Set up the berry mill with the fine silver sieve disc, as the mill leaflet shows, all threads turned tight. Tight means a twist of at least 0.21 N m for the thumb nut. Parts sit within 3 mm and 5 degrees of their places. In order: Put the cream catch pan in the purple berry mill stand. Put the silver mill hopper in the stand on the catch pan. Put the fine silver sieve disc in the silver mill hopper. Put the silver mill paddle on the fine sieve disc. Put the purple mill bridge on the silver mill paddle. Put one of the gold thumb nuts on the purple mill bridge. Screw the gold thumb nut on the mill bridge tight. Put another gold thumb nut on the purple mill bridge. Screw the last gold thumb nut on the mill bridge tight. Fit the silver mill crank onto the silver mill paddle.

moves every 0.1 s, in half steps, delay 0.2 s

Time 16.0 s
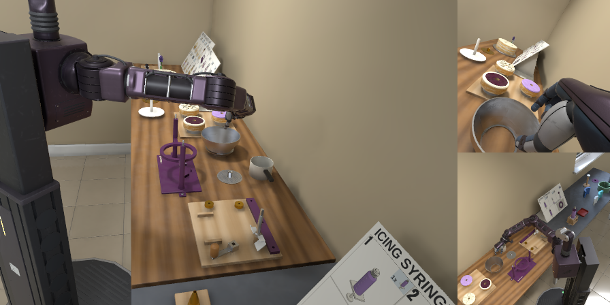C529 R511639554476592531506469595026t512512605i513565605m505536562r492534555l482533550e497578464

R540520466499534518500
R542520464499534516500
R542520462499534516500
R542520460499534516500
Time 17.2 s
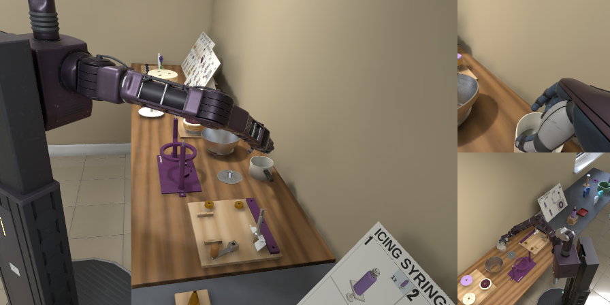C529 R540652527475582551579487560026t512512605i513565605m505536562r492534555l482533550e496584450

R538518436499536512500
R538518438501536512500
R531514448501530510500
R522510461500522508500
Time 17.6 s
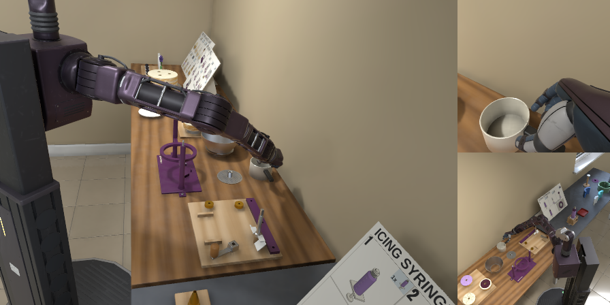C529 R548656515480580556591495540026t512512605i513565605m505536562r492534555l482533550e494586445

R511506479
R502502494500504500500
hold
hold
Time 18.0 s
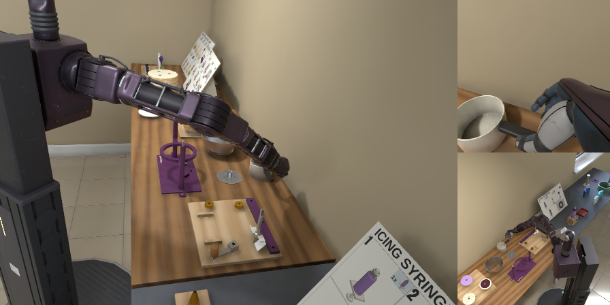C529 R554659507485579560597500524026t512512605i513565605m505536562r492534555l482533550e494586443

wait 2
R496496502
hold
R496496502
hold
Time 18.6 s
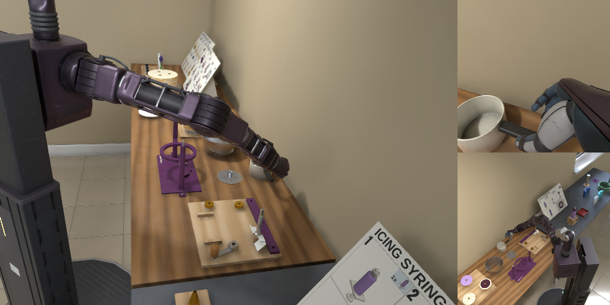C529 R554659507485579560597500524026t512512605i513565605m505536562r492534555l482533550e494586442

hold
hold
R495518512
R491538524
R489544525498502500500
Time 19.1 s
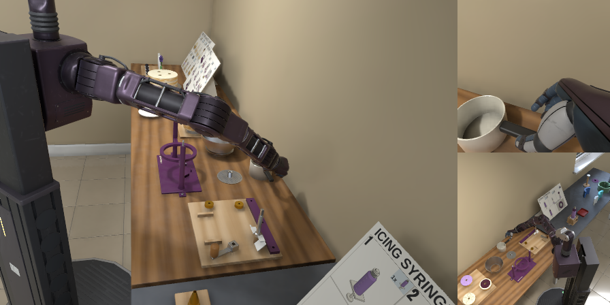C529 R553659507485579560597500524026t512512605i513565605m505536562r492534555l482533550e494586442

R491536522
R495520512500500500500
hold
hold
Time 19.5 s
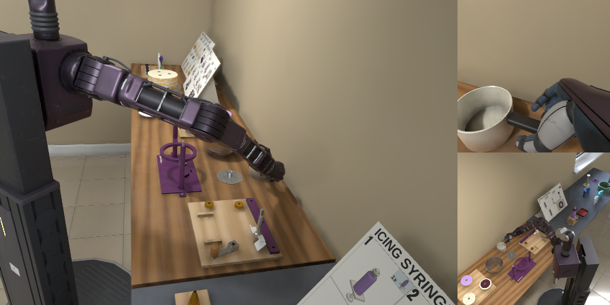C529 R552667512486579559597500523026t512512605i513565605m505536562r492534555l482533550e494593447

Rt500506500i500495500
hold
hold
Rt500505500i500496500
